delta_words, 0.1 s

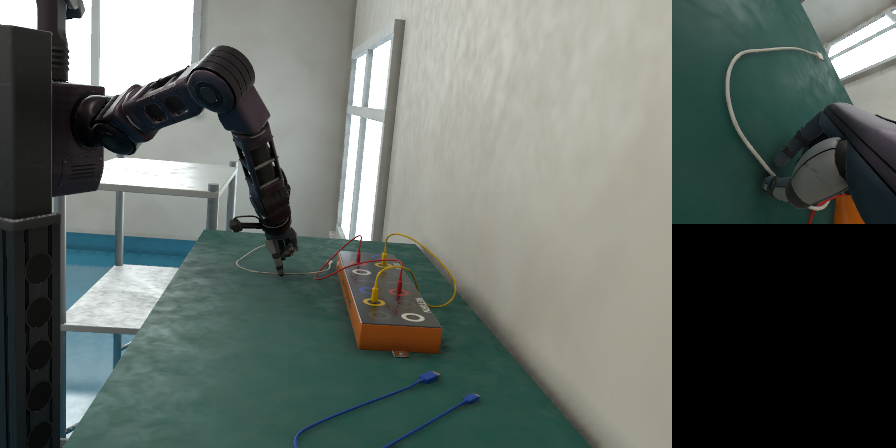R -88 363 1262, 25 97 2, -8 0 100, 5, tips 13 27 104, 13 53 106, 6 36 63, -8 34 56, -18 33 50. Base. Camera 376, 2 20 98, 100 -9 0

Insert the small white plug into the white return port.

R down 1 near 1 tipaway 0 close 5t500504500i501494500m500500500r500500500l500500500 B500500500
